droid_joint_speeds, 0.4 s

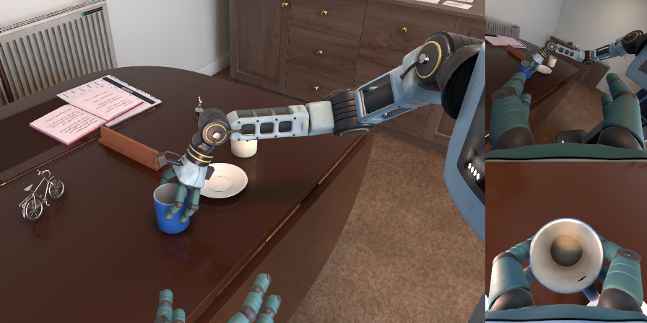R joints 15 43 -10 81 -129 61 -104, 565 -410 60, 50 11 -86, 22 -98 0, 64, tips 19 -39 130, 19 41 131, -19 42 131, -19 -41 131. L joints 45 20 -29 64 -59 94 -149, 504 44 296, -31 -95 -7, -89 27 38, 112, tips 19 66 131, 19 -66 131, -19 -66 131, -19 66 131. Torso joints 718. Camera 530 383 764, -13 -79 -60, -99 16 0

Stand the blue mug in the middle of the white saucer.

[-0.20, 0.20, 0.19, 0.33, 0.07, 0.13, 0.22, 0.58, 0.000, 0.000, 0.000, 0.000, 0.000, 0.000, 0.000, 0.000, 0.000, 0.000, 0.000, 0.000, -0.01, 0.01, 0.00, 0.02, 0.00, 0.00, 0.00, 0.00, 0.000, 0.000, 0.000, 0.000, 0.000, 0.000, 0.000, 0.000, 0.000, 0.000, 0.000, 0.000, 0.000]
